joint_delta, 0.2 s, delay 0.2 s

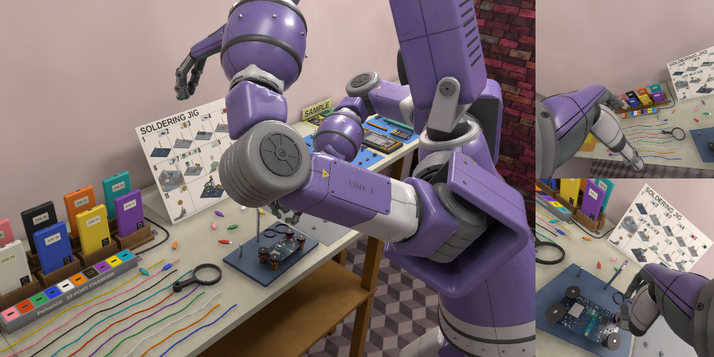R joints 103 50 -113 132 30 -87 116, 413 -170 88, 0 1 -100, 92 -39 0, 6, tips 17 32 107, 18 62 108, 7 43 74, -10 40 66. L joints 138 34 -63 98 -97 111 -120, 464 111 541, 0 0 -100, -100 0 0, 96, tips 15 12 123, 21 -106 124, 4 -106 125, -13 -107 122. Torso joints 464. Base. Camera 111 870 877, 27 -81 -52, -94 -34 3

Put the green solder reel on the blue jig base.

R504504501500502501491501t500499501i500501502m500500500r500500500 B500500500
